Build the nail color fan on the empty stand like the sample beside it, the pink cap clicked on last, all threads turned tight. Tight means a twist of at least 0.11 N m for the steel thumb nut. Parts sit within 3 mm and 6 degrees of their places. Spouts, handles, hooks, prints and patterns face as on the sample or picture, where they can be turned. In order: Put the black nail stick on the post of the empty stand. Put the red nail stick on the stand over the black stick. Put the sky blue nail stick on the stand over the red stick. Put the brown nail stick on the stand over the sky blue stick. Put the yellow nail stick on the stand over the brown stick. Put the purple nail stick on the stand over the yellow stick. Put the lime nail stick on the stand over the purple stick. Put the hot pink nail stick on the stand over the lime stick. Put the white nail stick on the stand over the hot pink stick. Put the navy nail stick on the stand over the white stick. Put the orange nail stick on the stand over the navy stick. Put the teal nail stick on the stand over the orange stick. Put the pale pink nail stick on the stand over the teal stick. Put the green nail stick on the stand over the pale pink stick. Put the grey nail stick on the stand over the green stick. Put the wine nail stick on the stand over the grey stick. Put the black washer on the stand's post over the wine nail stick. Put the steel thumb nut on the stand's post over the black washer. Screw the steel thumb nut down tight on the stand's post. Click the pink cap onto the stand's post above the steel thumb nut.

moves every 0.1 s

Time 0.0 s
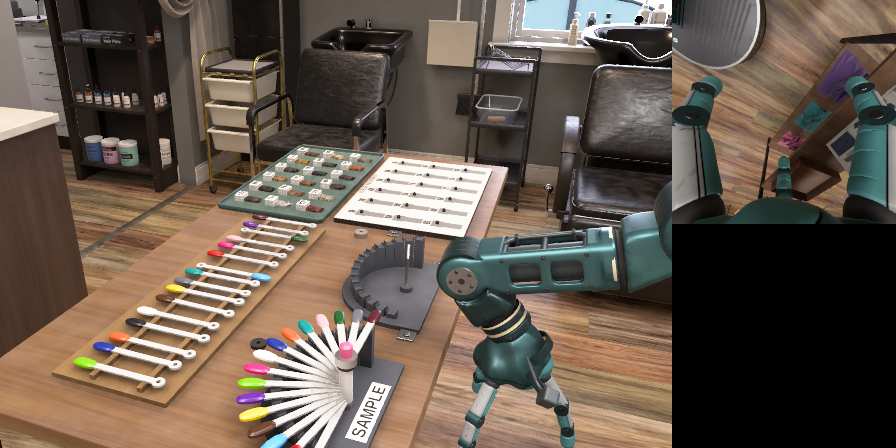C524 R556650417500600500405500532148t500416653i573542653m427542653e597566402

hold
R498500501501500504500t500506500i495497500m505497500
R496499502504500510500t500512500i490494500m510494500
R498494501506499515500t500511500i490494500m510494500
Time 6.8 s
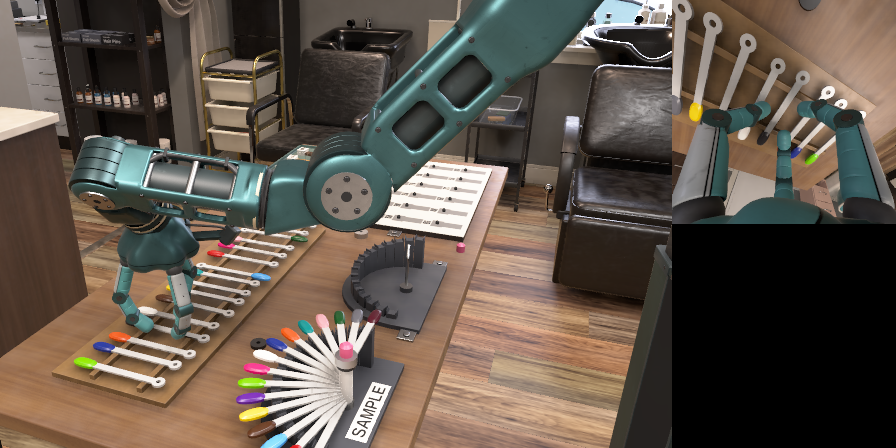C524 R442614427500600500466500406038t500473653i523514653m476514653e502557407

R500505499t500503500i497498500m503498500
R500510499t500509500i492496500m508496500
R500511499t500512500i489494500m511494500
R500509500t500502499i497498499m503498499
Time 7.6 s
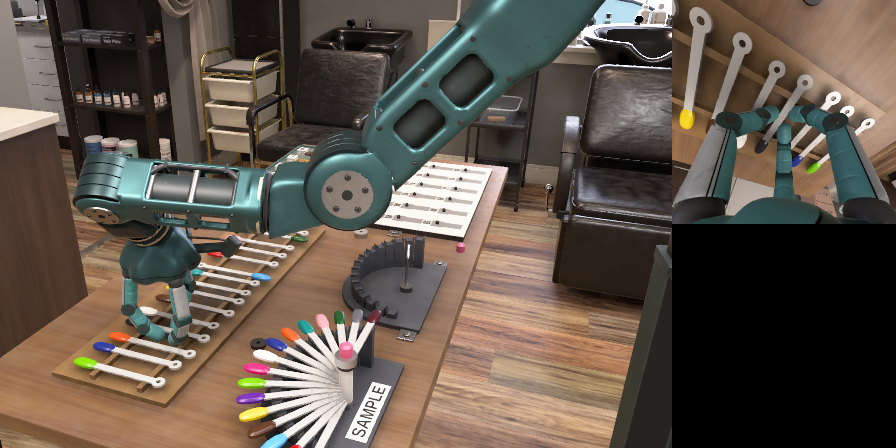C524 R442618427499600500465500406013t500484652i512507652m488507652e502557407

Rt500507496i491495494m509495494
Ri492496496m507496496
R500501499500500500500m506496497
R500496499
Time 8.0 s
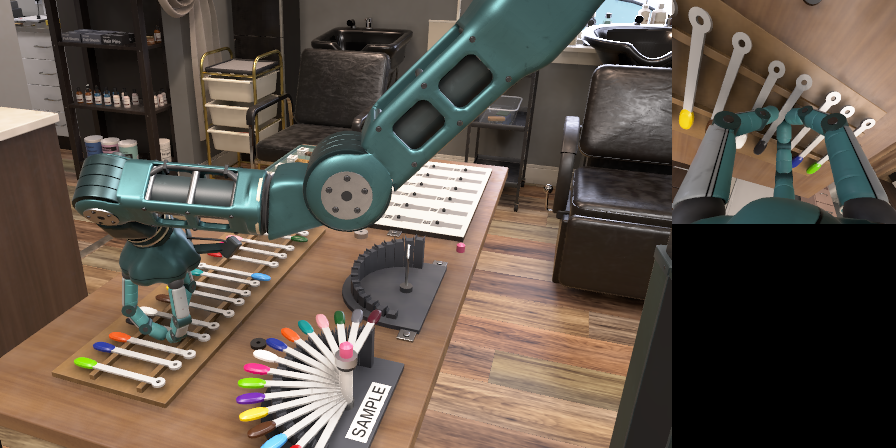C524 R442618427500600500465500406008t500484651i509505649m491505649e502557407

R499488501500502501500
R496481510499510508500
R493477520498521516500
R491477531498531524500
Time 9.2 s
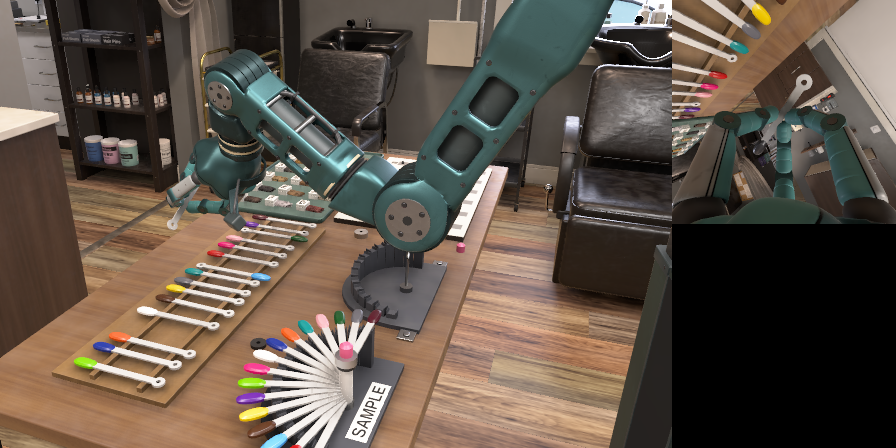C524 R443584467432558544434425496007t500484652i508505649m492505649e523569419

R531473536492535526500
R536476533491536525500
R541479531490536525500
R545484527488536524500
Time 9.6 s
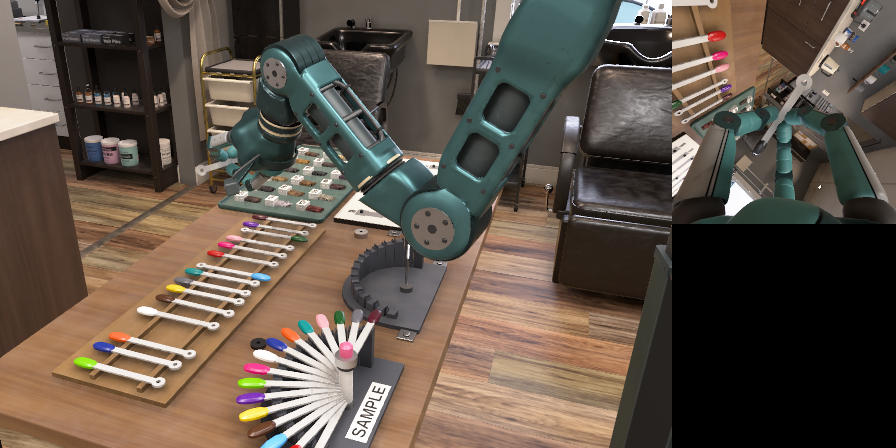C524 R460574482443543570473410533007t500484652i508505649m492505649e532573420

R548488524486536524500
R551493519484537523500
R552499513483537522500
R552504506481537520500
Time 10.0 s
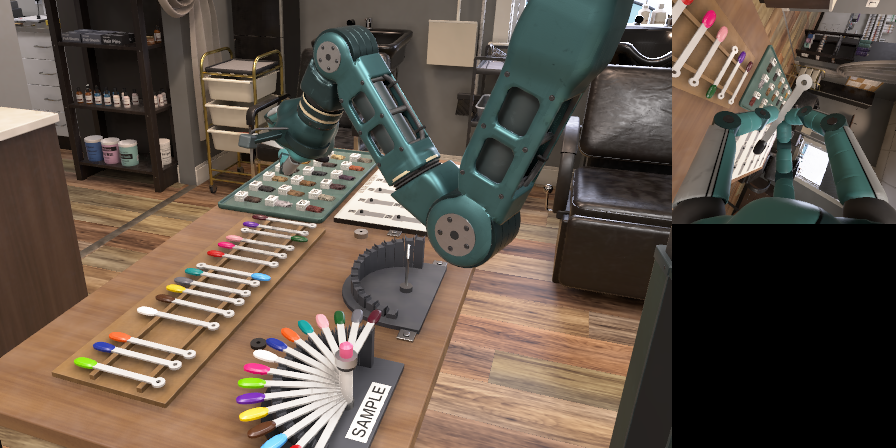C524 R482572489471547583527421555007t500484652i508505649m492505649e540575420

R552508501480537520500
R550513494478537519500
R548517487476537517500
R545519480475536516500
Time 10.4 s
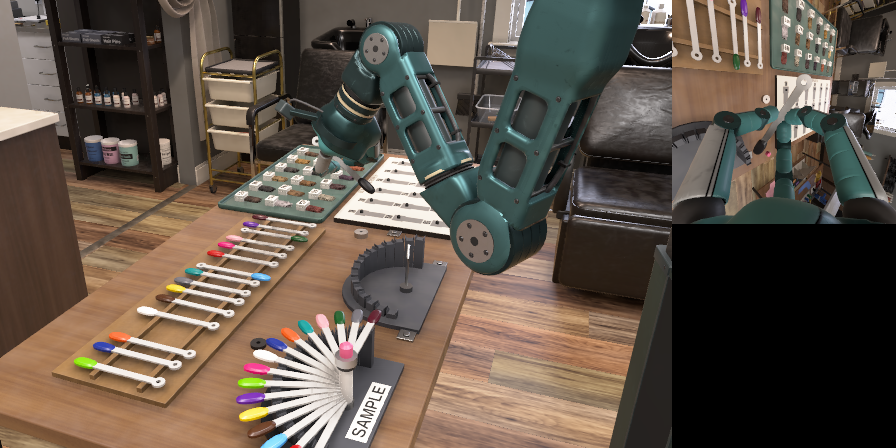C524 R504578486497570572573452549007t500484652i508505649m492505649e547577418

R542521474475536515500
R538522468475535515500
R533522463475535515500
R527521458475535516500
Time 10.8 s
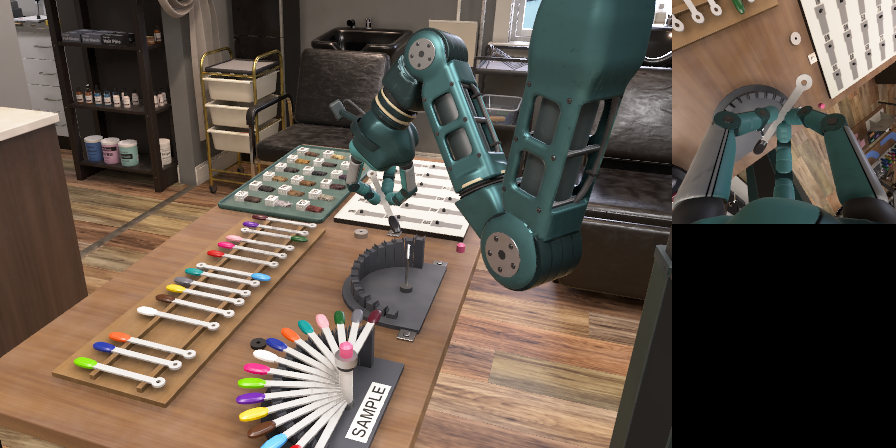C524 R519588471508592539598485516007t500484652i508505649m492505649e555578411

R520521455475533516500
R513521454475531515500
R508521456476529513500
R503518467483522511500
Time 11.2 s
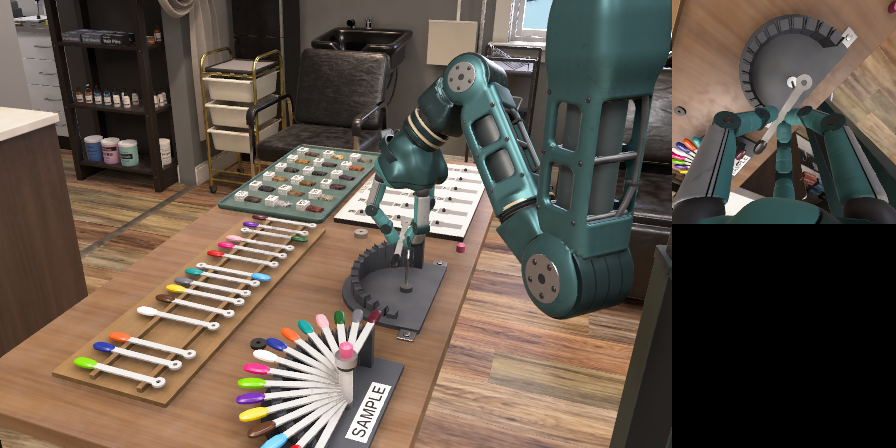C524 R524597451497600504596504474007t500484652i508505649m492505649e563578396

R500513479492514509500
R499508491499507506500
R499504500503502504500
R499502503504500502500
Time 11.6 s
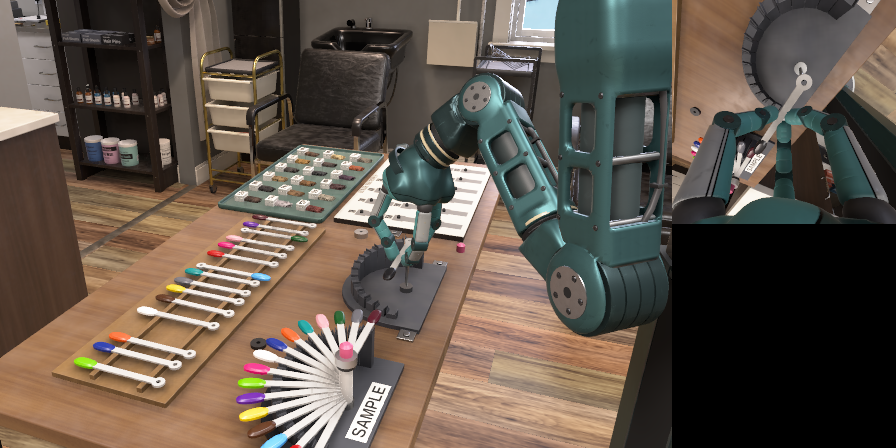C524 R523600448488599503593512465007t500484652i508505649m492505649e566576386

hold
hold
hold
R499500501
R498501502499500501500
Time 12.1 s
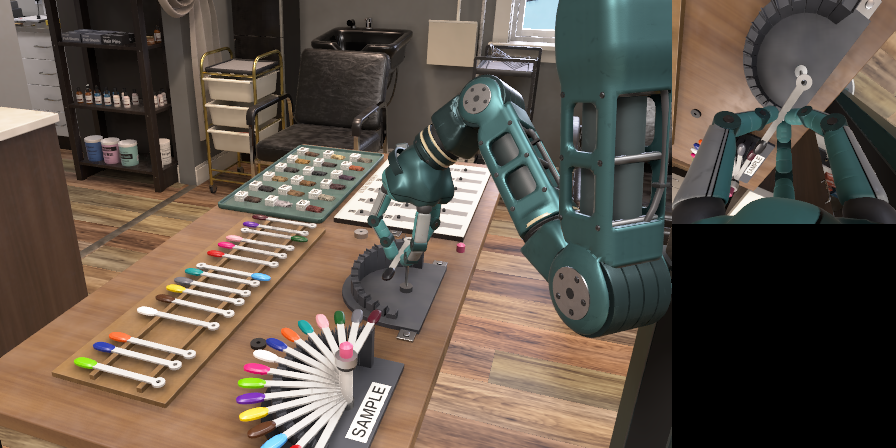C524 R523600448488599504593512465007t500484652i508505649m492505649e566576385

R499503502
R500505501
R500506501
R499505500
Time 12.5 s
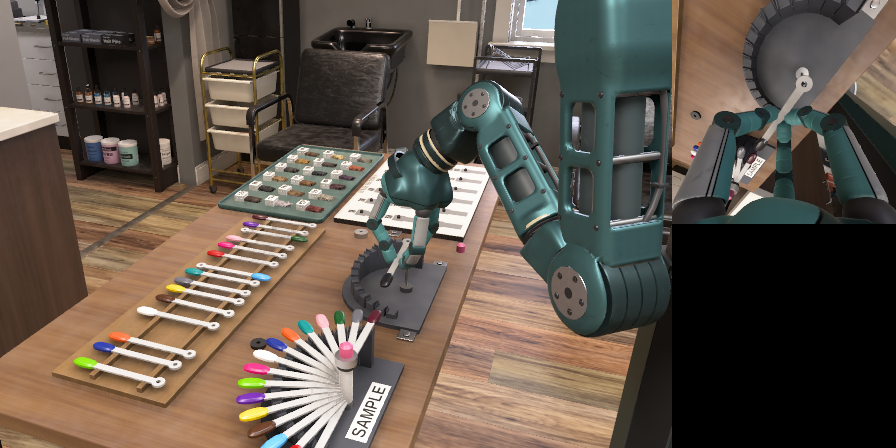C524 R523602449487599503593513465007t500484652i508505649m492505649e566576385

R499503499
R500502498
R501501499
R502500500
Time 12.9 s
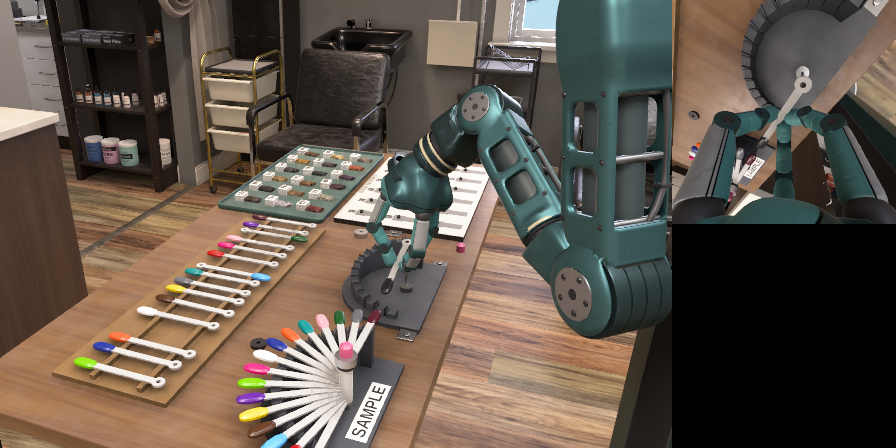C524 R523603448488599503593513465007t500484652i508505649m492505649e566576384

R501500501
hold
R499500501
hold
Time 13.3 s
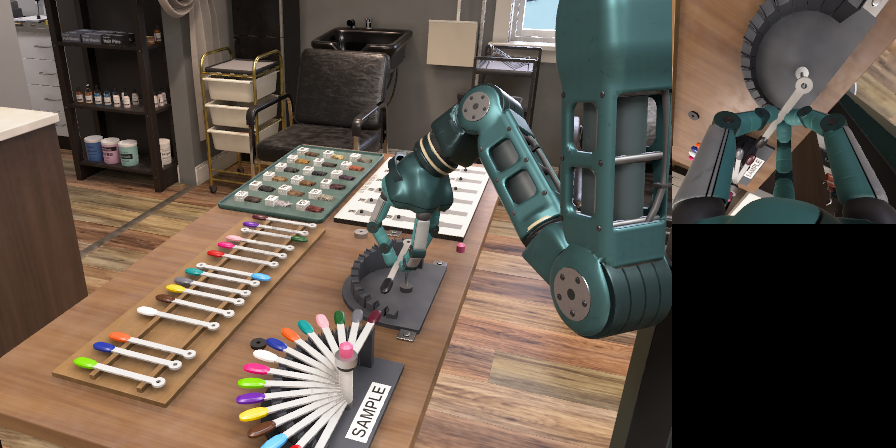C524 R523603449488599503593513465007t500483652i508505649m492505649e566576384

hold
hold
R501500502496500501500
R501500504493500502500
R499500503494500501500
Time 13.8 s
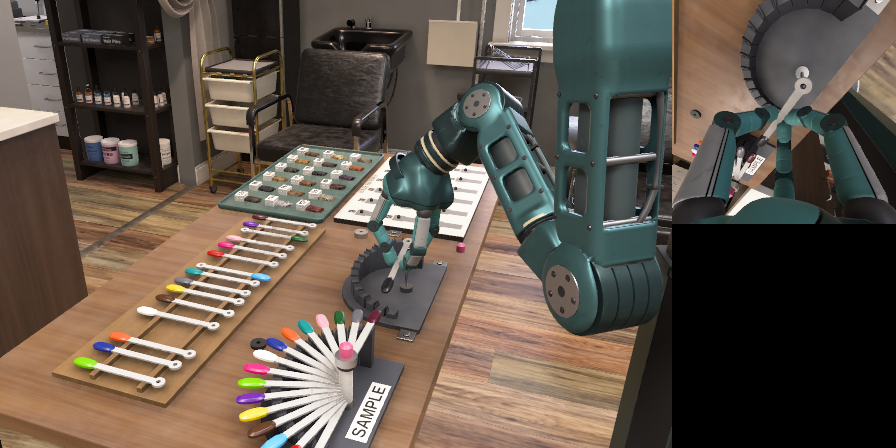C524 R523603449486599499593512464007t500483652i508505649m492505649e564577387

R498500500
R499500497
R500500496
R502500498
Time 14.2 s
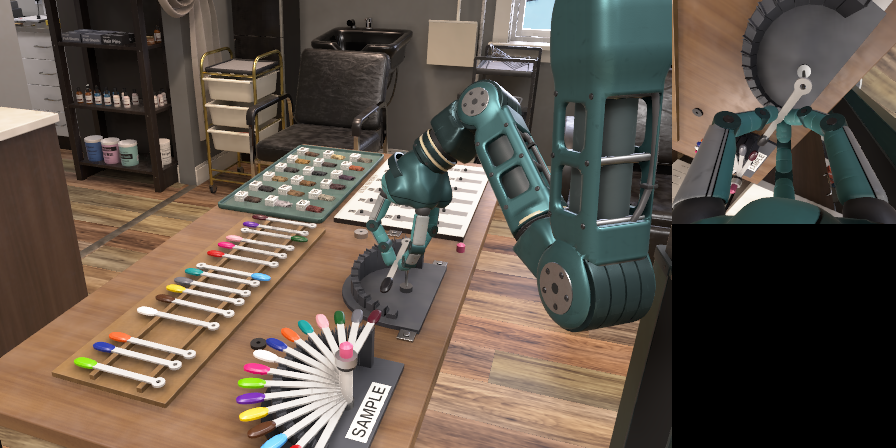C524 R523603449486599496593512464006t500483652i508504649m492505649e564577388

hold
R501500502
R499501502
hold
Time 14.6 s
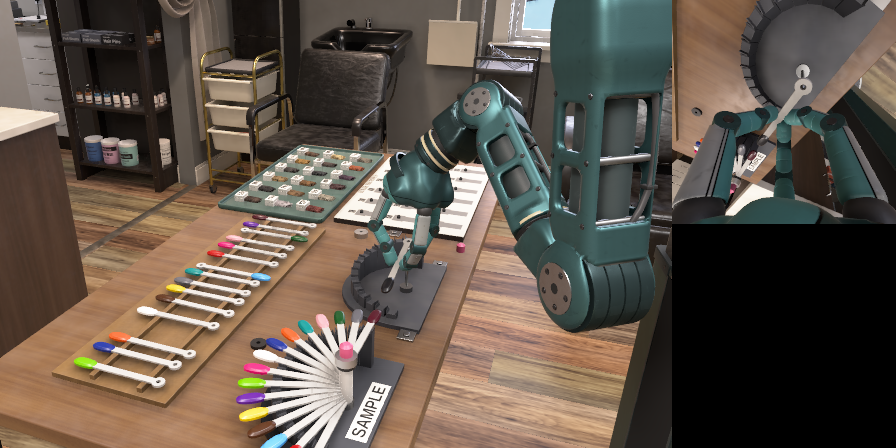C524 R523603449486599496593512464006t500483652i508504649m492505649e564577388

R500500500
hold
hold
R500496501498500501500
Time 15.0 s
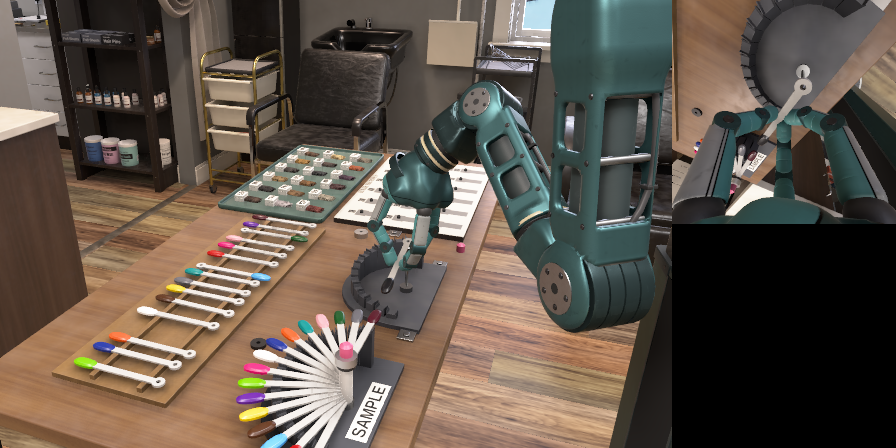C524 R523603449486599496593512464006t500483652i508504649m492505649e564577388

R500493501496500502500
R500493501492500504500
R500495501488499505500
R500496502490499503500
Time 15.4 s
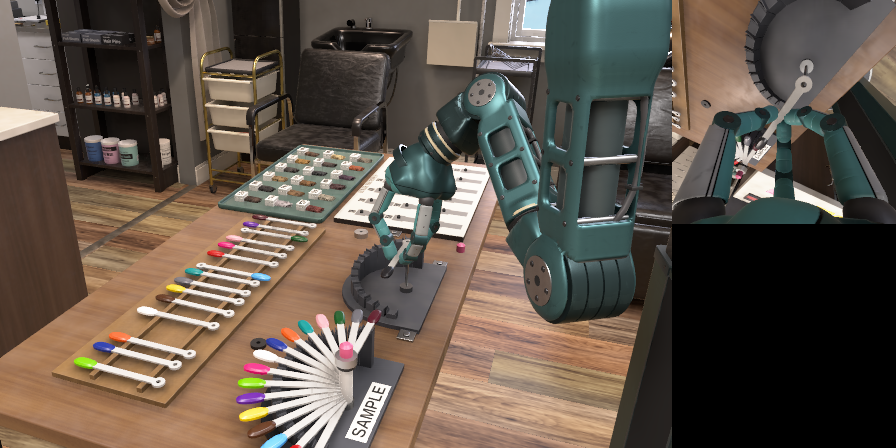C524 R523600449481597486592512463006t500483652i508505649m492504649e561578394

R501498501494499502500
R500499500497500501500
hold
hold
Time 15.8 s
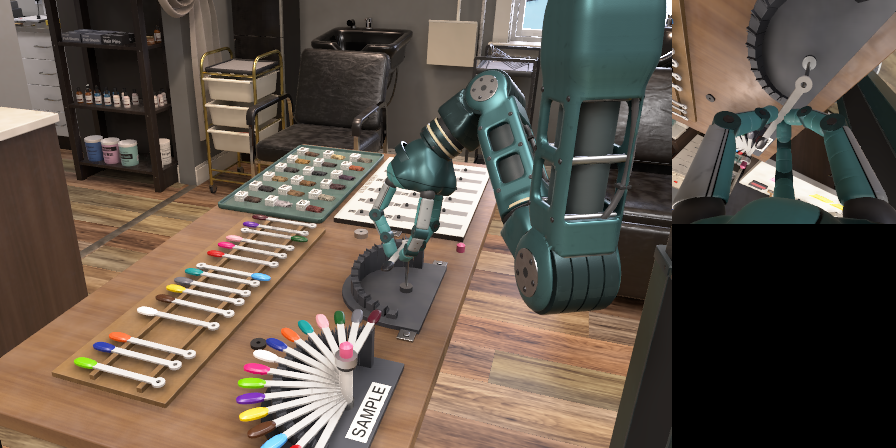C524 R523599449480596480592512463006t500483652i508505649m492504649e560578397

hold
hold
R500504499506500499500
R500508498512500497500
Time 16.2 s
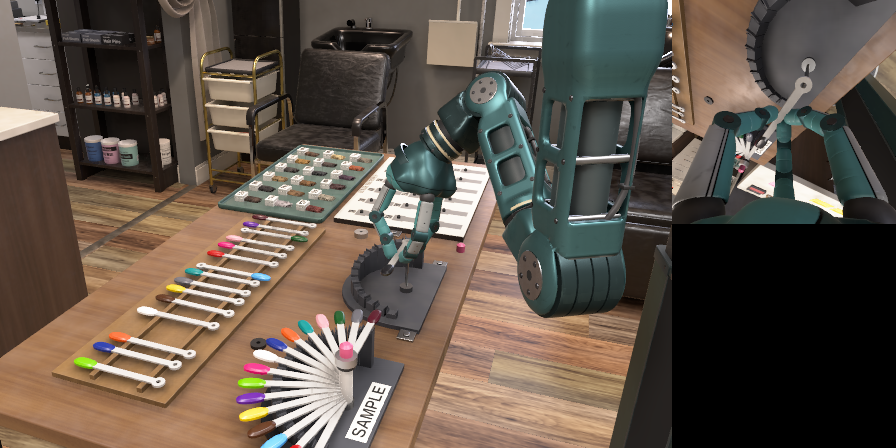C524 R523601449481597485592513464006t500483652i508505649m492505649e561578395

R499507498510501497500
R499505499
R499503500
R500502500
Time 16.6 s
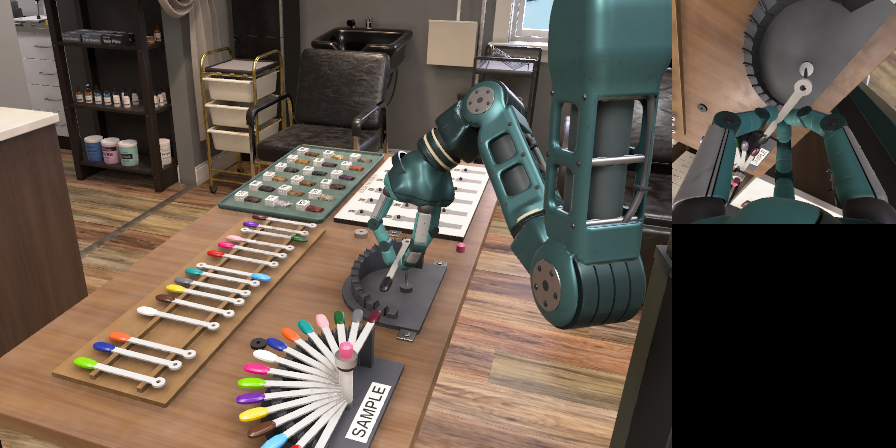C524 R523603449483598492592513464006t500483652i508504649m492505649e563577390

R501501500
hold
R501500500t500505498i499500500m501500500
R500500500
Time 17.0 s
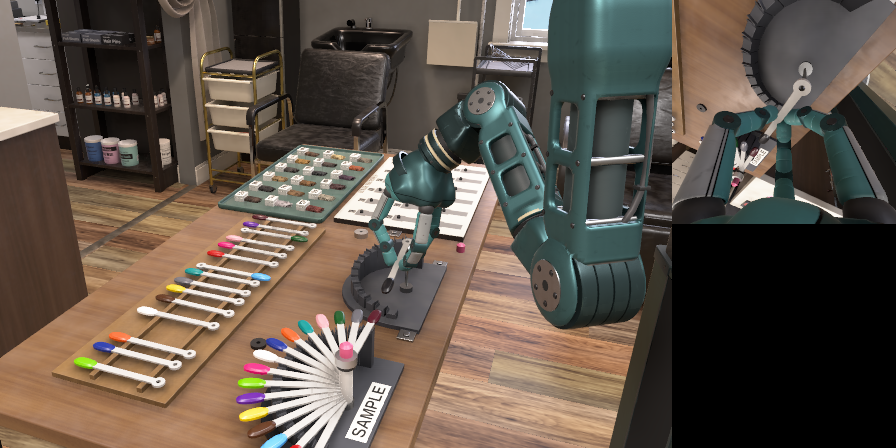C524 R523603449483598492592513464007t500483652i508505649m492505650e563577389

hold
hold
hold
R501500502497501504500
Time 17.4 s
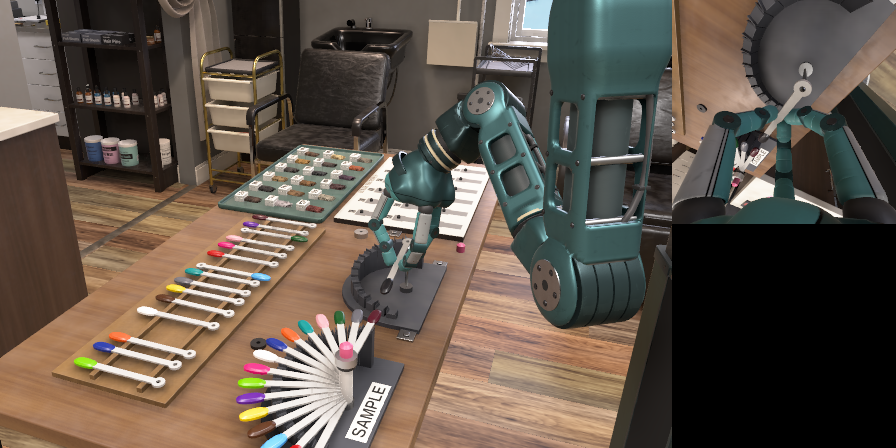C524 R523603449482598491592513463007t500483652i508505649m492505650e563577389

R502501503494502507500
R500500502495502505500
R498500500
R498500498t500506498i497498499m503498499
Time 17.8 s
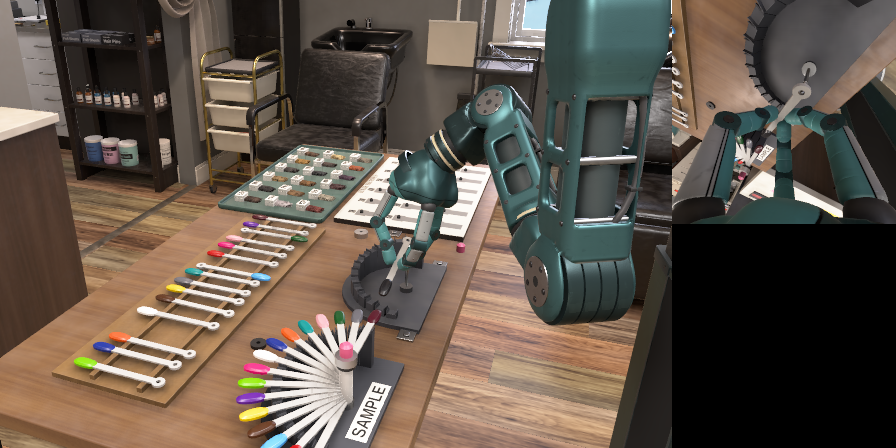C524 R523603449476596486590517461007t500483652i509505650m492505650e561578391

R500500497
R502500498
R503500500i496498498m503498498
Rt500507497
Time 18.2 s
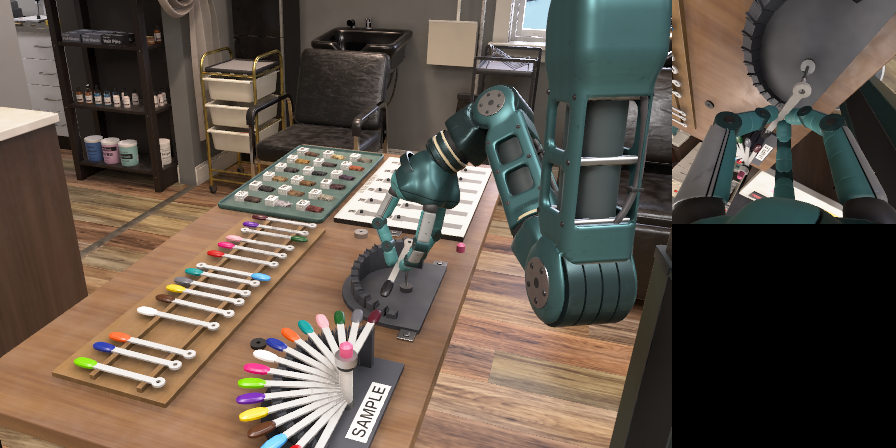C524 R524603449476596486590517461007t500484652i508505650m492504650e561577390

R499500502i495498497
hold
hold
hold
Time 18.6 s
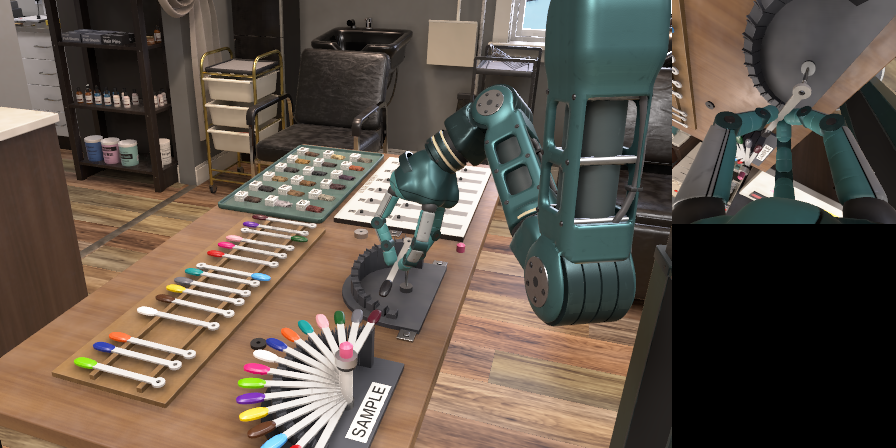C524 R523603449476596486590517461006t500484652i508505650m492504650e561577391

R501497500498500499500
R501494500495500498500
R500493500492500495500
R499493500489500493500
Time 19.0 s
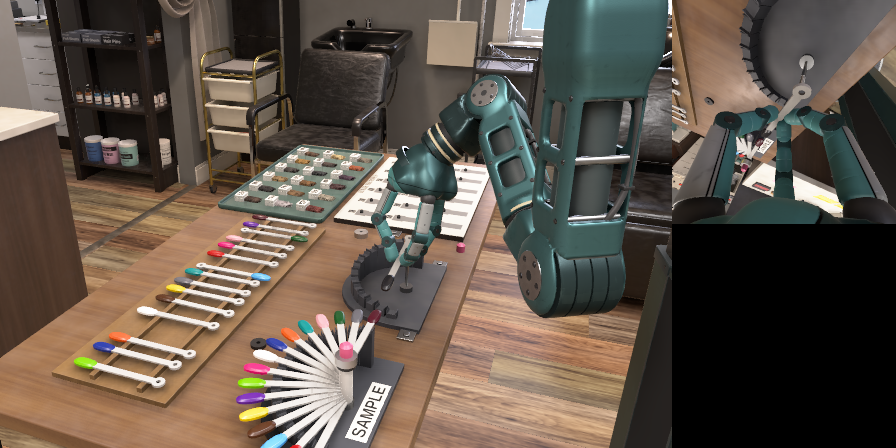C524 R523601449481596478591509460006t500484652i508505650m492504650e561578396

R498493500487500492500
R499494500488499493500
R499496500491499495500
hold
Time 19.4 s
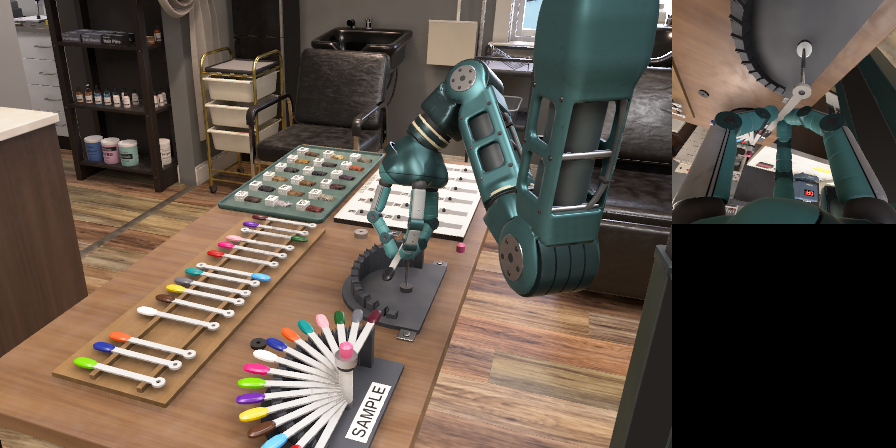C524 R523598449490593464592494460006t500484652i508505650m492504650e559579407

R500500499498500499500
R500500499
hold
hold
R500502500
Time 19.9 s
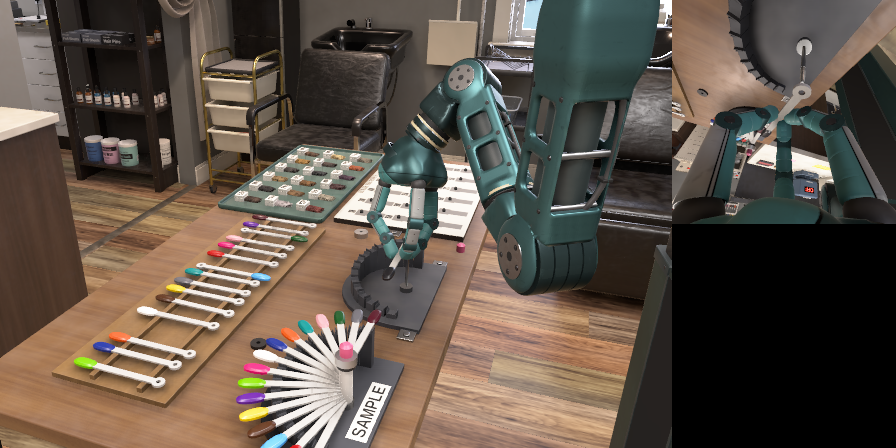C524 R523598448490592463592494460006t500484652i508505650m492504650e558579408

R500503500500500501500
R500503499
R500502499
hold
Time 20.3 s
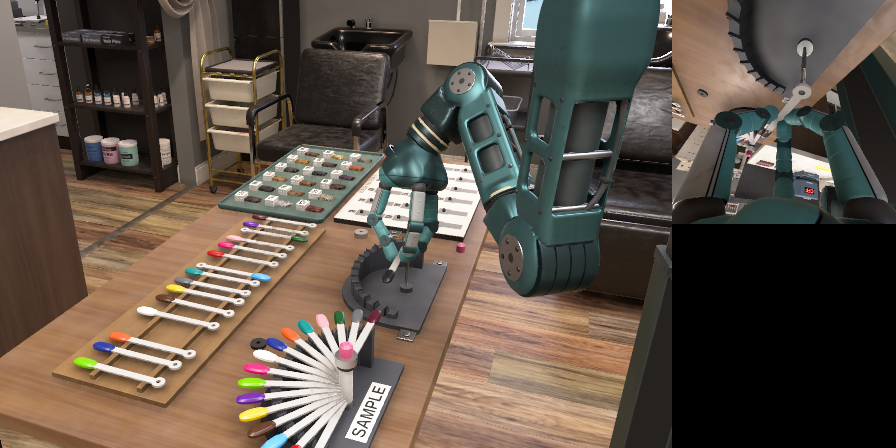C524 R523600448489592463592494460006t500484652i508505650m492504650e559579407

hold
hold
R500501501
R500503501
R500503501
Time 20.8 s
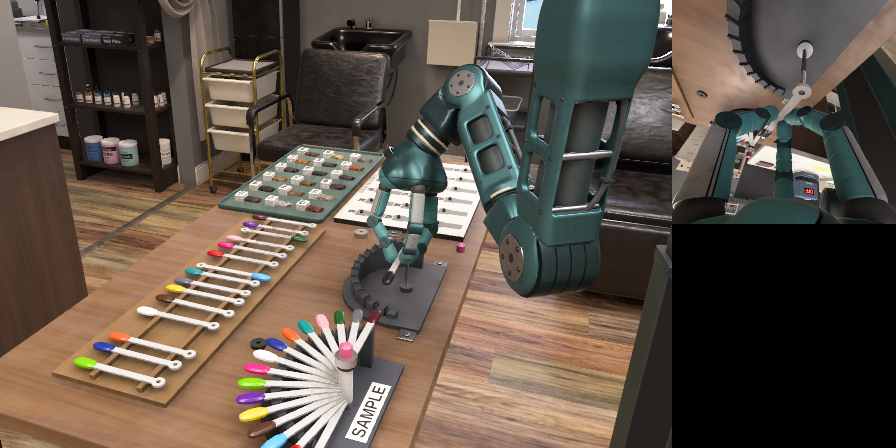C524 R523600448489592463592494460006t500484652i508505650m492504650e559579407

R500503500
R500503500
R499504500
R499503500
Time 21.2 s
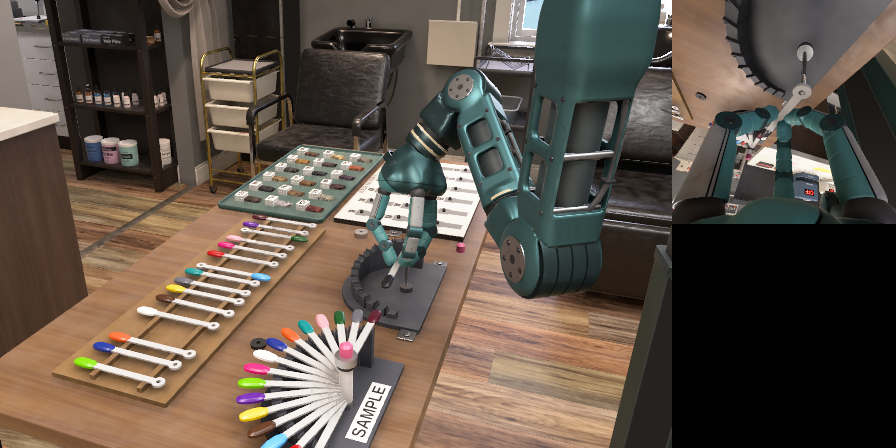C524 R523602448489592463592494460006t500484652i508505650m493504650e559579406

R500502499
hold
R501500500
hold
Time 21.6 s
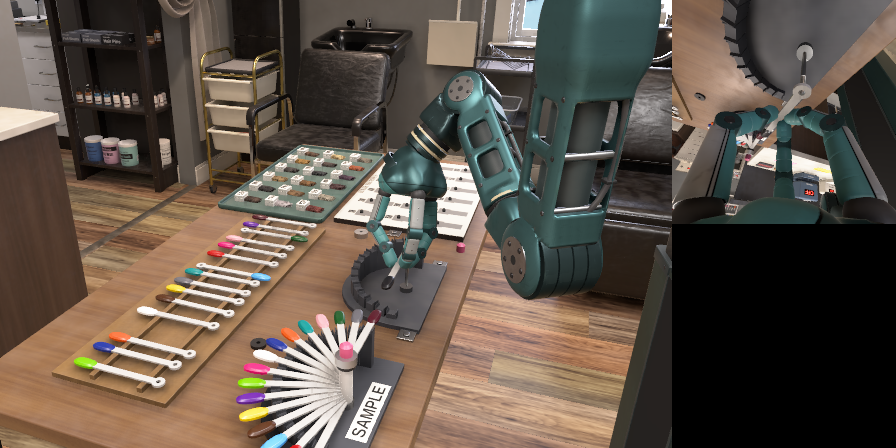C524 R523602448489592463592494460006t500484652i508505650m493504649e559579406

hold
hold
R500504500
R500510500
R500517500500499501500
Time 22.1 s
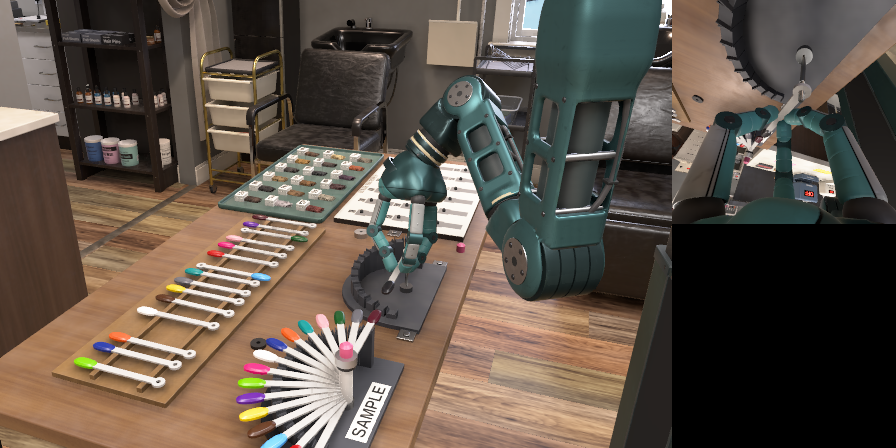C524 R523605448489592463592495460006t500484652i508505650m493504649e559579405

R500522500
R500524500499500500500m503500498
R500524500m503500498
R500519500m503500498
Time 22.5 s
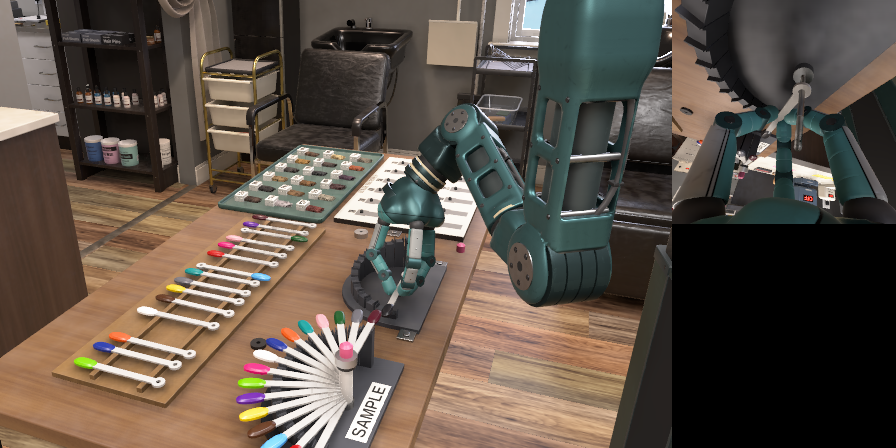C524 R523615448489592461592494461006t500484652i508505650m492504649e560579402

R500513500m503500499
R500506500m503500499
R500502500m503500499
Rm503500499
Rm503500499
Rt500505498i497498498m503500499
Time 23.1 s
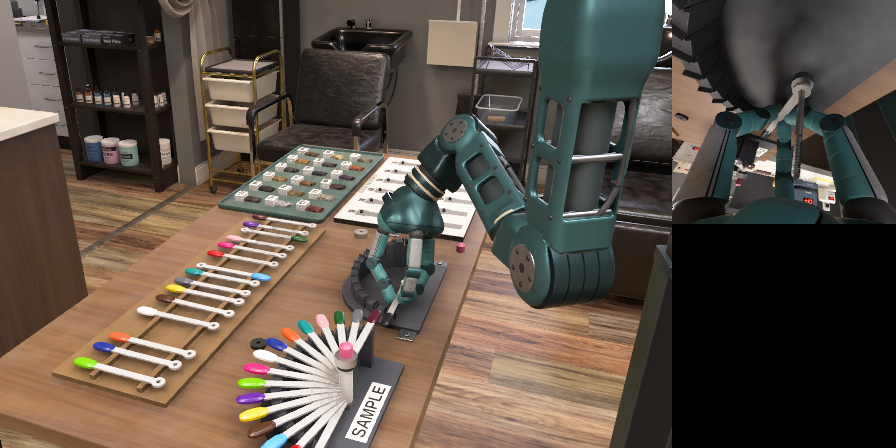C524 R523617448489592462592494461006t500484652i508505650m492504649e560579401

R501500501t500502499i499499499m501500499
R502500501t500499500i501500500m499500500
Rt500499500i501501500m499501500
Rt500498500i502501500m498501500
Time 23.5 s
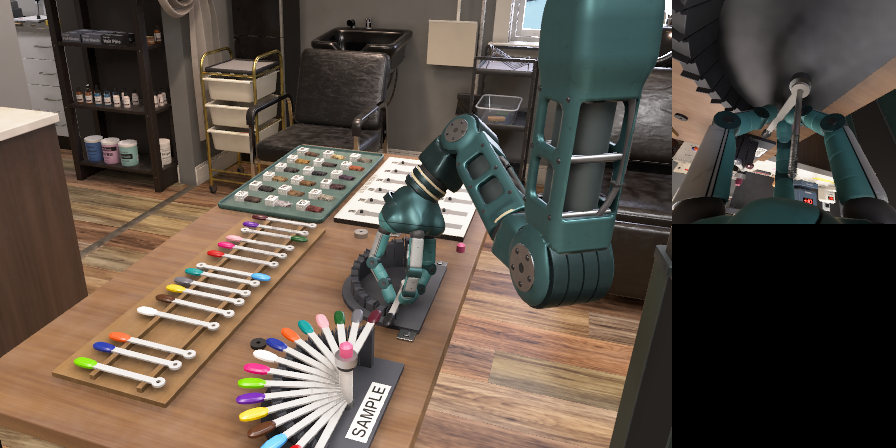C524 R524617449489592462592494461009t500482653i509505650m492505649e560579401

Ri502501500m497502500
Rt500496500i506503501m494503501
Ri507504502m493504502
Rt500498500i507504502m493504503
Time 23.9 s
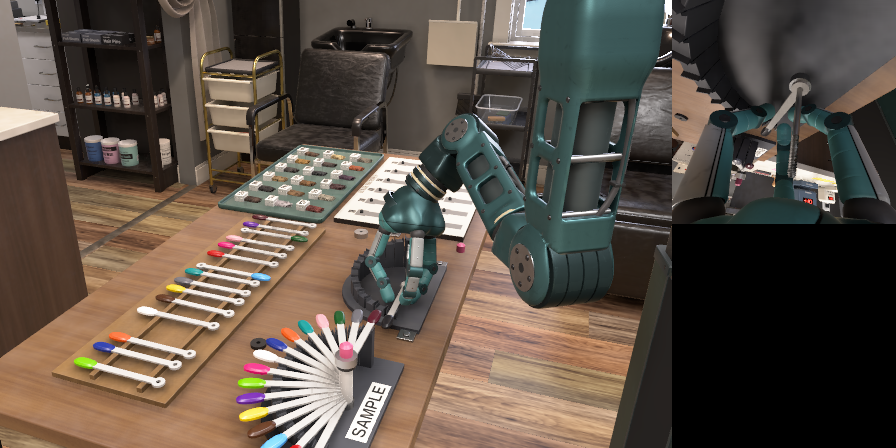C524 R524617449489592462592494461019t500478653i514508651m486508650e560579401

R500499500
R500494500i503502501
R500487501
R500473501
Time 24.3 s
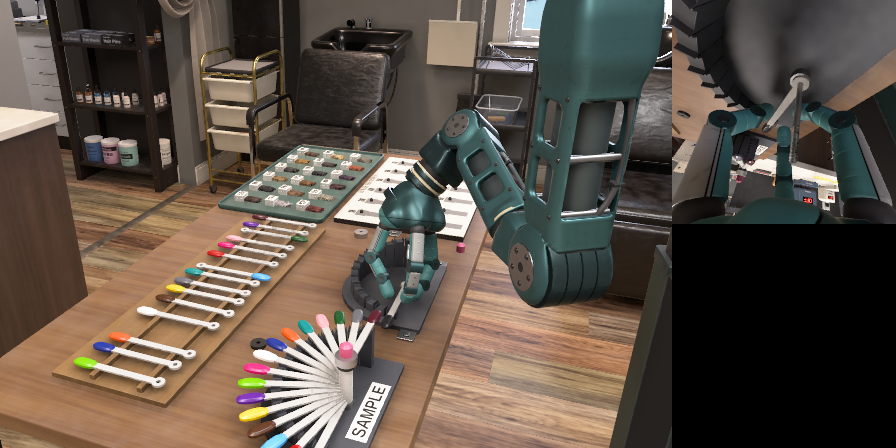C524 R524615449489592462592494461026t500478653i518510652m482510652e560579402

R500460501
R501453506508496500500m499501500
R502454516519490499500
R502471530527482497500
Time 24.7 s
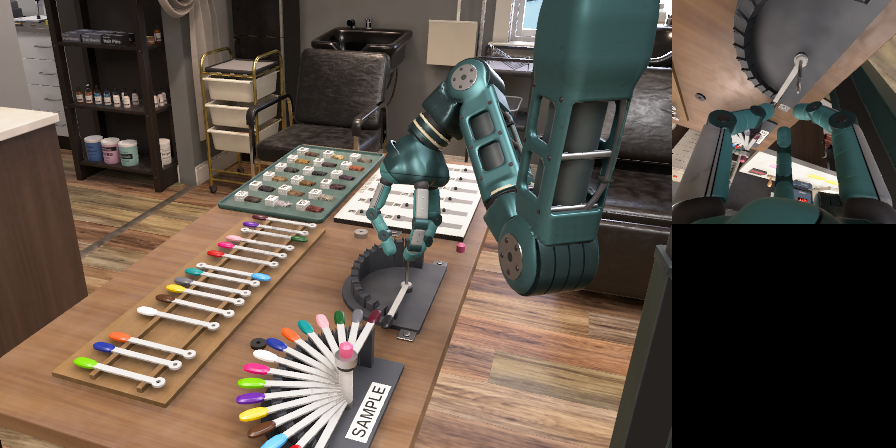C524 R524597452492596474594499466027t500478653i518511652m481511652e558579409

R501492543530475493500
R498503551530470490500
R495503553529469488500
R491500552529468487500
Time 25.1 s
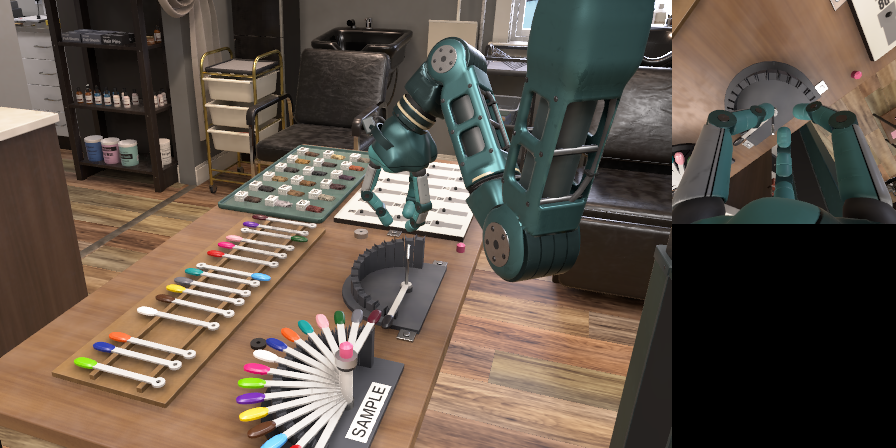C524 R524595474506598517600493505027t500478653i518511652m481511652e555578416

R487496550528466486500
R481493547527464485500
R477491544525464484500
R471490540524463483500
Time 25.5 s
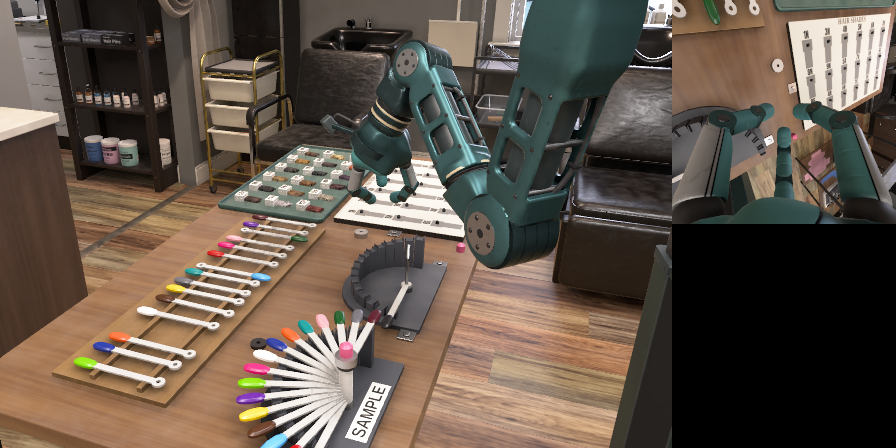C524 R517592495507582556582463544027t500478653i518511652m481511652e551577422

R466489536523462483500
R462490529521461482500
R459491523520460481500
R456493516518460481500
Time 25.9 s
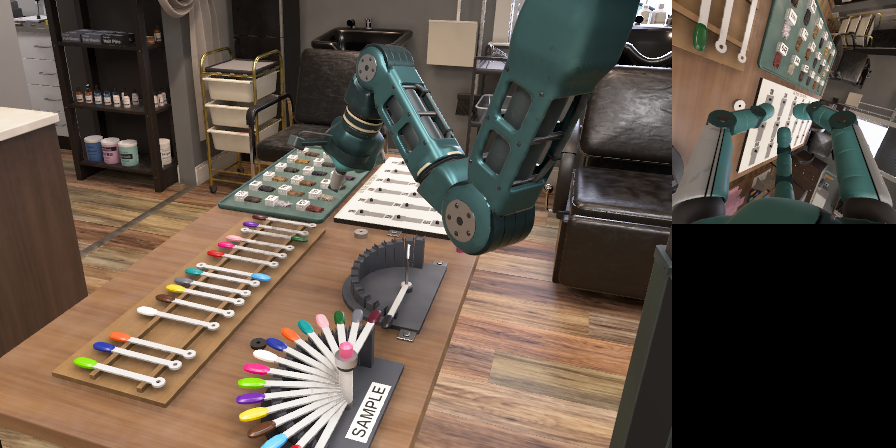C524 R501588509487561578536430561027t500478653i518511652m481511652e545574427

R453495510517459480500
R453499504515459479500
R453503498514458478500
R455506492512458477500
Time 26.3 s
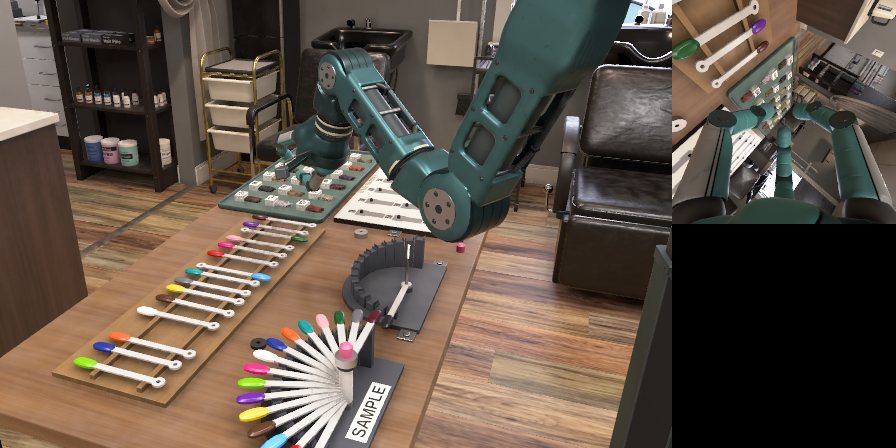C524 R480587511457552574477415547027t500478653i518511652m481511652e538572431

R458509487511458476500
R461513482510458475500
R465516479509457475500
R471518476507457474500
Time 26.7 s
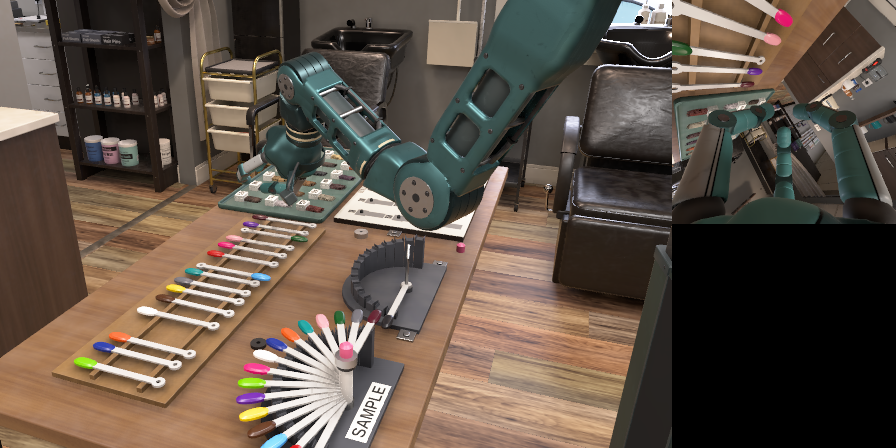C524 R463592503439562550431428505027t500478653i518511652m481511652e530569433

R477520473506457472500
R483520472505457471500
R489520472504457470500
R497518474503458469500
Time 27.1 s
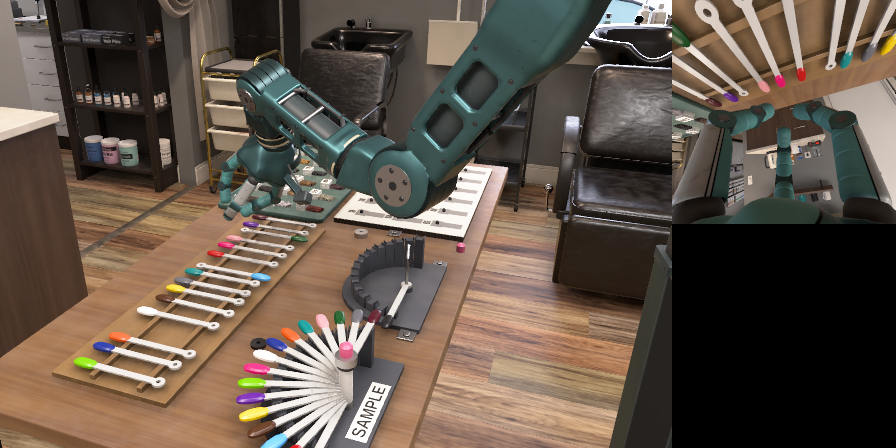C524 R455601491448584518421462452027t500478653i518511652m481511652e522565433

R502516476502458468500
R507512479502460468500
R510510482501462469500
R509511488501472476500
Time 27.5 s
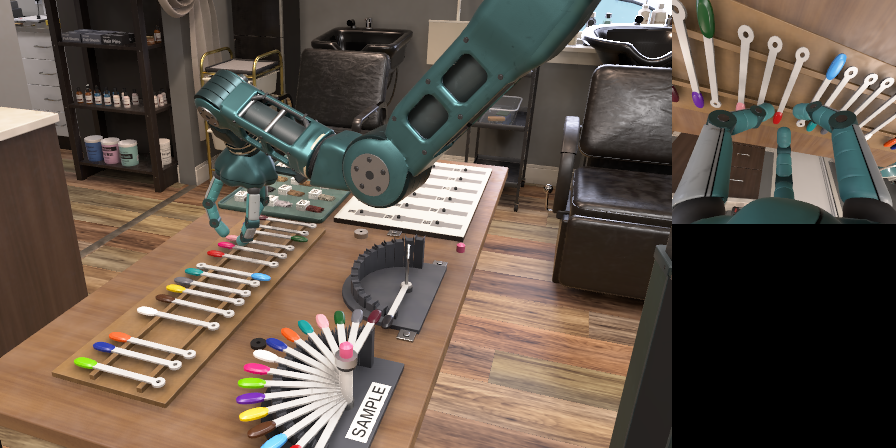C524 R459608481487599501452494412027t500478653i518511652m481511652e514561432

R506513494500484486500
R504513497500493494500
R502510500
R500506500
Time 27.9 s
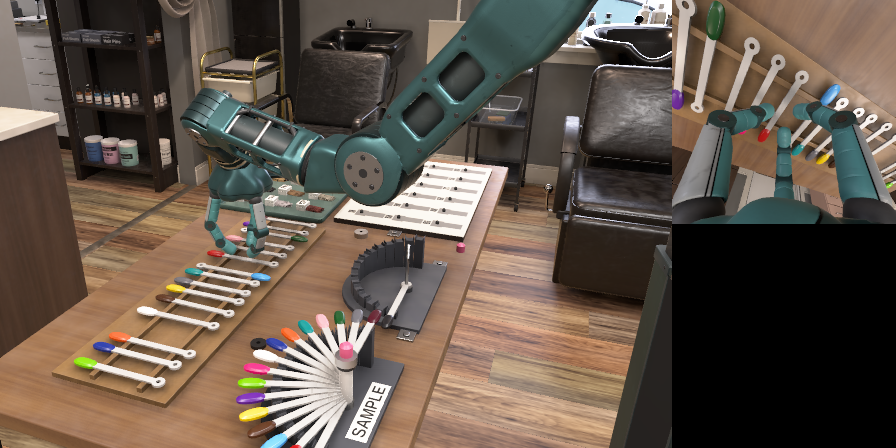C524 R461613480500600500466500406027t500478653i518511652m481511652e512560431

R500503500500500500500
hold
hold
R500506500t500502500i499500500m501499500
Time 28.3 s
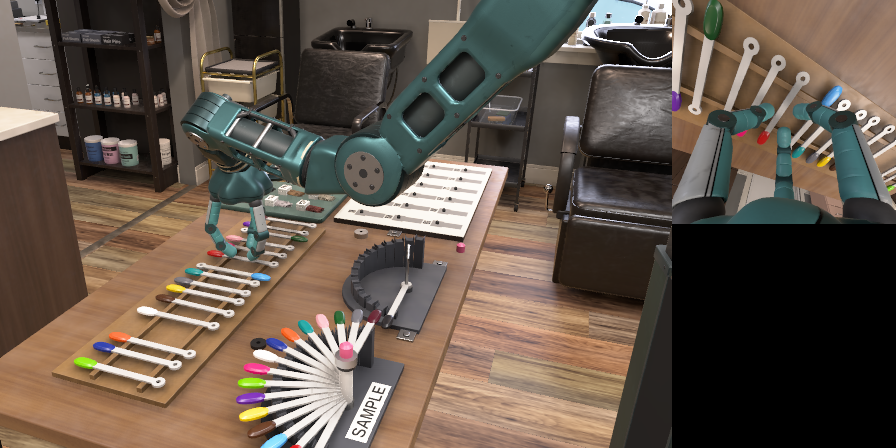C524 R461613480500600500466500406027t500478653i518511652m481511652e512560431

R501511500t500502499m502499499
R501513499t500505498i494497498m506497498
R500510500t500501500i500500501m500500501
R500507500t500503499i497498499m503498499
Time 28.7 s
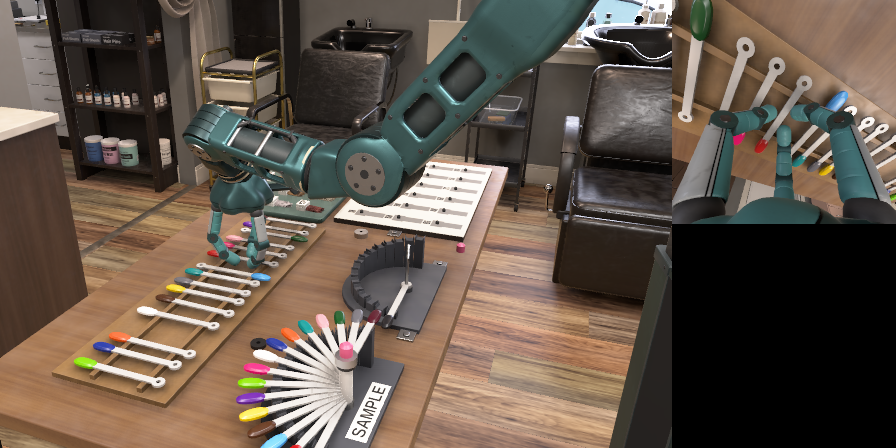C524 R461618480500600500466500406020t500481651i516509651m484509651e513560431

R500503500t500500501i501500501m499500501
Rt500501500i497498499m502499499
Rt500504498i494496497m506497497
R500502500t500506497i492495496m508495496
